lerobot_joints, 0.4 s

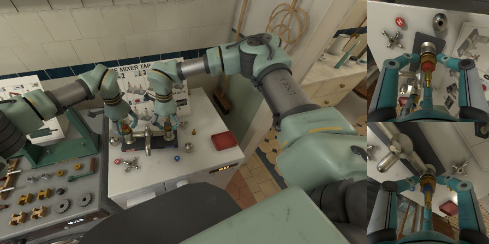R joints 95 27 -111 92 -110 84 -57, 526 -130 970, 0 0 -100, 12 -99 0, 42, tips 0 -29 147, 25 14 146, -25 15 147. L joints 84 12 -93 70 -126 102 57, 577 42 969, 0 0 -100, 87 50 0, 42, tips 0 30 147, 25 -14 147, -25 -14 147. Torso joints 450. Base. Head -22 49. Camera 100 -30 1482, 61 -25 -75, -38 -93 0
{"right_j1.pos": 95.5, "right_j2.pos": 26.5, "right_j3.pos": -111.1, "right_j4.pos": 92.4, "right_j5.pos": -110.2, "right_j6.pos": 84.4, "right_j7.pos": -56.9, "right_grip.pos": 29, "right_thumb_x.pos": 0.0, "right_thumb_y.pos": -28.9, "right_thumb_z.pos": 146.7, "right_index_x.pos": 24.9, "right_index_y.pos": 14.5, "right_index_z.pos": 146.3, "right_middle_x.pos": -25.0, "right_middle_y.pos": 14.6, "right_middle_z.pos": 146.9, "left_j1.pos": 84.5, "left_j2.pos": 11.9, "left_j3.pos": -92.9, "left_j4.pos": 70.4, "left_j5.pos": -125.6, "left_j6.pos": 101.6, "left_j7.pos": 57.2, "left_grip.pos": 30, "left_thumb_x.pos": 0.0, "left_thumb_y.pos": 29.6, "left_thumb_z.pos": 146.8, "left_index_x.pos": 24.7, "left_index_y.pos": -14.2, "left_index_z.pos": 146.5, "left_middle_x.pos": -25.1, "left_middle_y.pos": -14.5, "left_middle_z.pos": 146.9, "t1.pos": 449.7, "forward.pos": 0.0, "left.pos": 0.0, "turn_left.pos": 0.0, "pan.pos": -22.2, "tilt.pos": 48.7}

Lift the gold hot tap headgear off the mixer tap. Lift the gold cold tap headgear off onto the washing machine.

{"right_j1.pos": 90.7, "right_j2.pos": 27.8, "right_j3.pos": -103.5, "right_j4.pos": 92.4, "right_j5.pos": -117.4, "right_j6.pos": 91.6, "right_j7.pos": 3.9, "right_grip.pos": 30, "right_thumb_x.pos": 0.0, "right_thumb_y.pos": -29.1, "right_thumb_z.pos": 146.9, "right_index_x.pos": 24.4, "right_index_y.pos": 15.1, "right_index_z.pos": 146.5, "right_middle_x.pos": -25.3, "right_middle_y.pos": 14.7, "right_middle_z.pos": 147.0, "left_j1.pos": 88.4, "left_j2.pos": 11.4, "left_j3.pos": -100.3, "left_j4.pos": 70.2, "left_j5.pos": -116.9, "left_j6.pos": 95.0, "left_j7.pos": -2.1, "left_grip.pos": 30, "left_thumb_x.pos": 0.0, "left_thumb_y.pos": 29.5, "left_thumb_z.pos": 146.9, "left_index_x.pos": 25.5, "left_index_y.pos": -15.0, "left_index_z.pos": 145.9, "left_middle_x.pos": -25.8, "left_middle_y.pos": -15.3, "left_middle_z.pos": 146.3, "t1.pos": 449.9, "forward.pos": 0.0, "left.pos": 0.0, "turn_left.pos": 0.0, "pan.pos": -22.1, "tilt.pos": 48.7}
